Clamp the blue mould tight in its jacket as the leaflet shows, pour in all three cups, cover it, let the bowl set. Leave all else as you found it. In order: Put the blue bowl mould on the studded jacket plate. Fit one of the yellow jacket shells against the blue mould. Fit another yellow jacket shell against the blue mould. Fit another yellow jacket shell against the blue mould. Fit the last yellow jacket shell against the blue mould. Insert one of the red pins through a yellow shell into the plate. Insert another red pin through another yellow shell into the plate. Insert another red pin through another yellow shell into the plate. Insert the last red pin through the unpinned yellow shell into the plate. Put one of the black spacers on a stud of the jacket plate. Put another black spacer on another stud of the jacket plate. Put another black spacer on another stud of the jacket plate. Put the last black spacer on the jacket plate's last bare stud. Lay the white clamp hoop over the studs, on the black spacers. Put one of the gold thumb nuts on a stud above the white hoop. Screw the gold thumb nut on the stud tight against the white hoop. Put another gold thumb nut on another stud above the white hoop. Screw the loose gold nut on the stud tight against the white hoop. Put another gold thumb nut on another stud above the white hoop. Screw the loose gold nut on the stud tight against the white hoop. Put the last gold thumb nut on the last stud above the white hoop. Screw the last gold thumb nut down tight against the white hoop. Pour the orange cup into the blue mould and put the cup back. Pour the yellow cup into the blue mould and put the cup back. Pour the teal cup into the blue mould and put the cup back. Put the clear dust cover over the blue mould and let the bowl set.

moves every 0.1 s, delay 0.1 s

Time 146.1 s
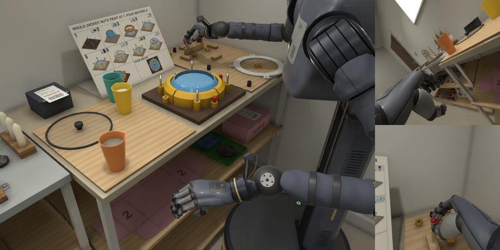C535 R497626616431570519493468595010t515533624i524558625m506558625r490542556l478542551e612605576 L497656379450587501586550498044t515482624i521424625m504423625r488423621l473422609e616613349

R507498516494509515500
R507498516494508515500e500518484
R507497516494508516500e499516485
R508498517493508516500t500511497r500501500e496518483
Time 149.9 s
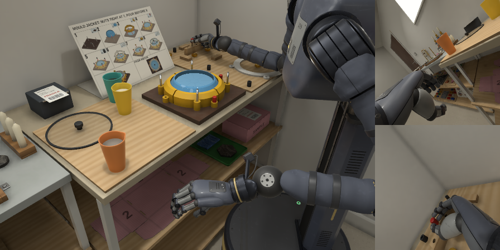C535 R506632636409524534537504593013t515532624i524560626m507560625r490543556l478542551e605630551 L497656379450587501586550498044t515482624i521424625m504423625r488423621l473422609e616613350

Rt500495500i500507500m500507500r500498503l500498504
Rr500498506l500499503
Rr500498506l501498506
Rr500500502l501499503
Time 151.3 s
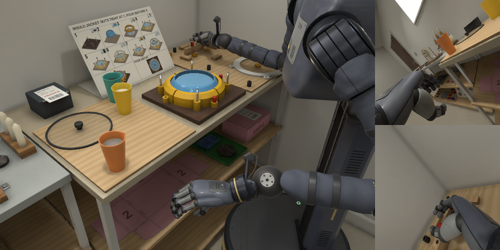C535 R506628636410525535537504593027t515526624i524568625m507567625r490541566l478539560e606628553 L497656379450587501586550498044t515482624i521424625m504423625r488423621l473422609e616613350

R491487485501499484500
R489489483501499481500
R488491482502499481500e490485520
R488491482502499481500e487486519
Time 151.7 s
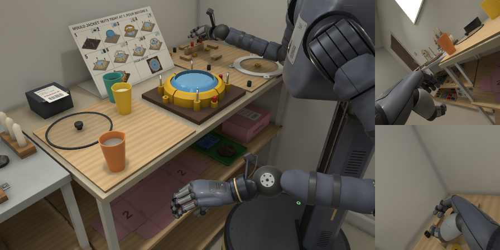C535 R502622630417544534535494593027t515526624i524568625m507567625r490541566l478539560e606623561 L497656379450586501586550498044t515482624i521424625m504423625r488423621l473422609e616613349

R489492482501499481500e483487517
R489492484501499481500e481487516
R491494490501498482500e482486515
R494496496501497482500e486485515
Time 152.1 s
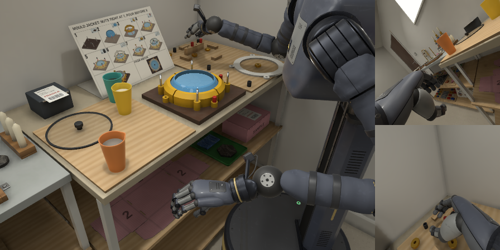C535 R498619622432565535531482593027t515526624i524568625m507567625r490541566l478539560e599617569 L497656379450586501586550498044t515482624i521424625m504423625r488423621l473422609e616613349

R498497501499493483500
R500498504497490485500
R501499508496489486500
R502500511496488486500
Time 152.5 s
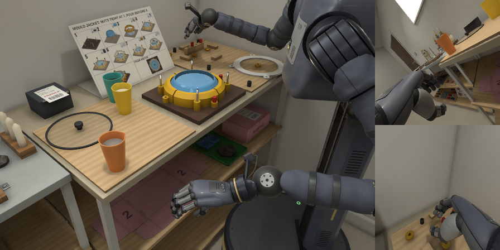C535 R497619621448581528517477596027t515526624i524568625m507567625r490541566l478539560e595610575 L497656379450587501586550498044t515482624i521424625m504423625r488423621l473422609e616613349

R503501512496488485500
R504502513497488485500
R504502514497489486500
R504502514496489486500
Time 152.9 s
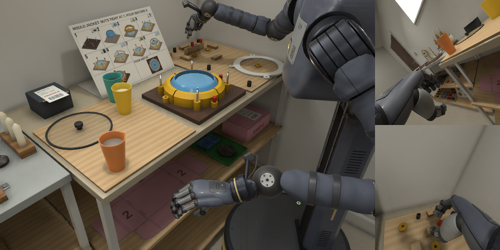C535 R499620625462591517497481598027t515526624i524568625m507567625r490541566l478539560e596601581 L497656379450587501586550498044t515482624i521424625m504423625r488423621l473422609e616613349

R504502514496488486500
R504501514497488486500
R503502514497489485500
R503502513497489486500
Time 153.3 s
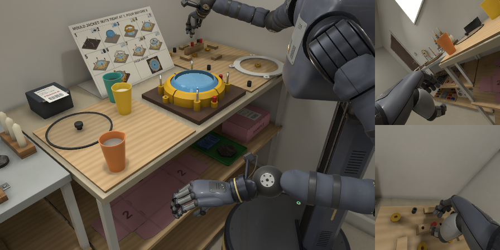C535 R501621632482598505474490596027t515526624i524568625m507567625r490541566l478539560e593593585 L497656379450586501586550498044t515482624i521424625m504423625r488423621l473422609e616613349

R502502510497491489500
R502502507498494492500
R501501504
R501500501500499499500
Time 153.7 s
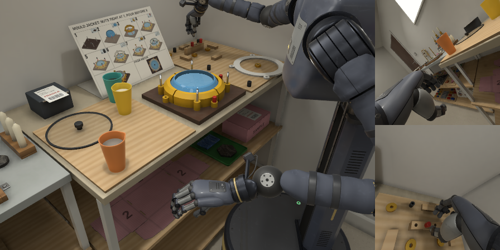C535 R503622636500600499461500592027t515526624i524568625m507567625r490541566l478539560e588589587 L497656379450587501586550498044t515482624i521424625m504423625r488423621l473422609e616613349

hold
hold
hold
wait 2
R500508500
